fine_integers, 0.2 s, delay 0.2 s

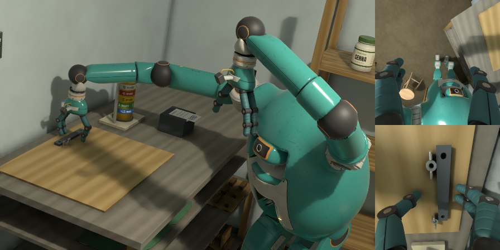R 523 -621 828, -1 -2 -100, 56 -83 1, 67, tips 0 -42 145, 12 43 146, -12 41 146. L 423 121 1205, 0 0 -100, 0 -100 0, 126, tips 0 75 145, 12 -74 147, -12 -74 147. Base. Camera 1378 1222 1774, -55 -74 -39, -83 53 15
52285,-62086,82843,29867,9121,-206,6661,0,-4193,14547,1152,4264,14638,-1152,4093,14642,42312,12061,120461,31403,10,23,12610,0,7514,14544,1151,-7404,14656,-1152,-7404,14655,0,0,0

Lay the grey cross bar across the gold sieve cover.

52689,-62688,82826,29841,9126,-203,7165,0,-4503,14526,1151,4364,14638,-1151,4416,14642,42328,12051,120457,31401,9,22,12610,0,7514,14544,1152,-7404,14655,-1152,-7404,14655,-2,-2,0
